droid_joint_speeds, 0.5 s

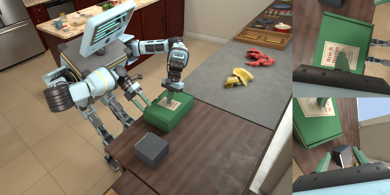R joints 148 25 -102 126 -121 85 13, 517 -61 161, 76 2 -65, 65 2 76, 70. L joints 127 36 -85 95 -76 77 -30, 547 95 99, 2 -37 -93, -100 -2 -1, 0. Torso joints 317. Base. Camera 1038 -546 803, -56 53 -64, 75 66 -10

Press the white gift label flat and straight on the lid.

[0.00, 0.00, 0.00, 0.00, 0.00, 0.00, 0.00, 0.37, 0.00, -0.01, 0.01, -0.03, 0.01, 0.01, -0.02, 1.00, 0.000, 0.000, 0.000, 0.000]
